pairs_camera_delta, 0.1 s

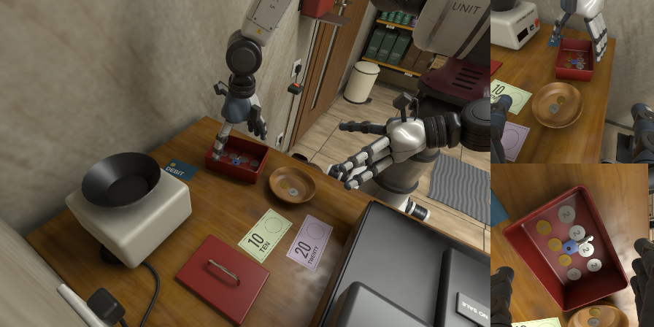R -19 -55 673, -7 71 70, 71 -46 54, 126, tips 0 -75 145, 23 74 147, 0 74 147, -23 74 147. L 216 -40 561, -85 11 51, 33 -65 69, 126, tips 0 76 145, 23 -103 129, 0 -74 147, -23 -103 129. Camera 517, 7 -70 -71

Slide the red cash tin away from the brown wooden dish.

R: position x=+0 y=-1 z=+0 rotation rx=+1.1 ry=-11.6 rz=-11.7 thumb thumb_x=+0 thumb_y=+0 thumb_z=+1 index index_x=+0 index_y=+0 index_z=+1 middle middle_x=+0 middle_y=+0 middle_z=+0 ring ring_x=+0 ring_y=+0 ring_z=+0 | L: position x=+0 y=+0 z=+0 thumb thumb_x=+0 thumb_y=+0 thumb_z=+0 index index_x=+0 index_y=+0 index_z=+0 middle middle_x=+0 middle_y=+1 middle_z=+0 ring ring_x=+0 ring_y=+0 ring_z=+0
